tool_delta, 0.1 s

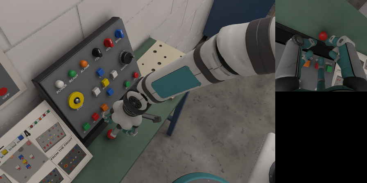R -40 726 351, -29 95 11, -85 -20 -49, 46, tips 0 -31 146, 30 -10 147, 18 25 147, -18 25 147, -30 -10 147. Base. Camera 831, 3 83 56, 100 -4 0

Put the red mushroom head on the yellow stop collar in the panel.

R512505531508501488501t500500500i500500501m500501500r500501500l500500500 B500500500
